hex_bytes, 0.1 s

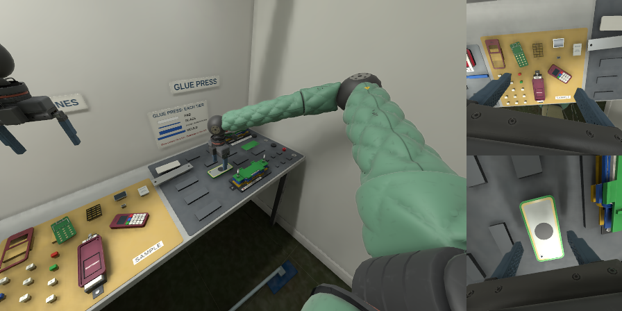R -64 495 616, 0 100 0, 64 0 -77, 76. L -510 229 367, 0 100 0, 92 0 38, 110. Base. Camera 551, 0 59 81, 100 0 0

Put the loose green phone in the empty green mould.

8047FD8228008008004E9800800800800800800000800800800
